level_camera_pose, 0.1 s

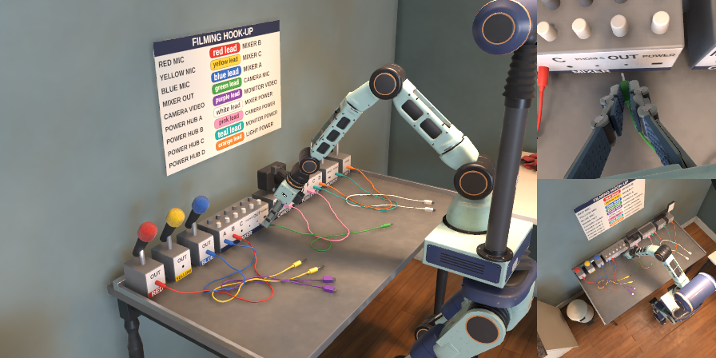R -23 844 1652, -48 85 21, 40 0 91, 11. Base. Camera 899, -1 39 92, 100 3 0
R494711663452585521540500591011 B500500500

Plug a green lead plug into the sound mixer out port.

R496709661452582530552499585000
